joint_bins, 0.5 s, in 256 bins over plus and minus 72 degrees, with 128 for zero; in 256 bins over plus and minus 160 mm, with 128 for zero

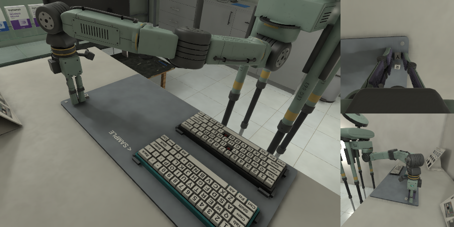R joints 1 100 93 52 -100 -94 -57, 828 -299 30, 0 1 -100, 9 -100 -1, 26. Torso joints 618. Camera 949 334 440, -51 -59 -62, -79 60 8

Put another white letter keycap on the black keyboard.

128 128 128 128 128 128 128 28 128
